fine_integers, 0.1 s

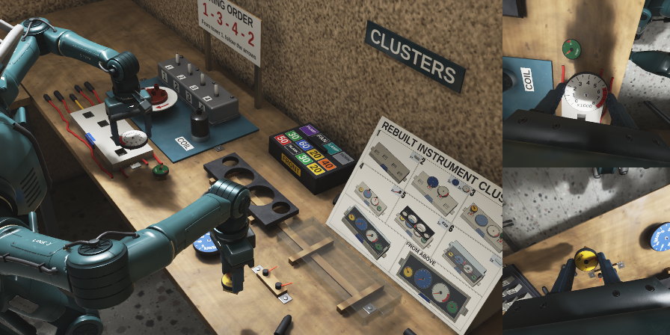R 479 -296 118, 1 0 -100, -10 99 0, 42. L 378 271 111, -1 0 -100, -99 -14 1, 76. Base. Camera 240 -1115 1049, 26 75 -61, 95 -32 0
47900,-29621,11775,-1631,31273,0,4205,37839,27147,11144,23665,-20548,-33,7618,0,0,0

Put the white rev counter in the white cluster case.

47901,-29617,11776,5177,30887,-34,3062,36872,30538,11244,27483,-15058,-7,6539,0,2,0
